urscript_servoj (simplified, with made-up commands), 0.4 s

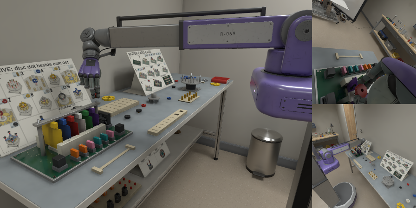R joints -2 87 247 33 -103 -113, 711 115 160, 0 0 -100, -47 88 0, 20, tips 16 28 122, 24 63 123, 6 64 123, -8 29 64, -17 31 56. Torso joints 704. Base. Camera 236 813 394, 30 -90 -32, -95 -32 2
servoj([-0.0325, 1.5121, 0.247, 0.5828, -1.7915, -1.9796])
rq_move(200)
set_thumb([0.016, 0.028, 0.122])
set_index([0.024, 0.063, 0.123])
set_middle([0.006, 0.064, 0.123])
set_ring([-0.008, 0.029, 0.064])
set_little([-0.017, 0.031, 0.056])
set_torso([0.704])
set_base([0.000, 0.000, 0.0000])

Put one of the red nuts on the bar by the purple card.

servoj([-0.0328, 1.5067, 0.250, 0.5924, -1.7845, -1.9849])
rq_move(241)
set_thumb([0.017, 0.042, 0.118])
set_index([0.022, 0.054, 0.121])
set_middle([0.006, 0.058, 0.120])
set_ring([-0.009, 0.029, 0.063])
set_little([-0.017, 0.031, 0.057])
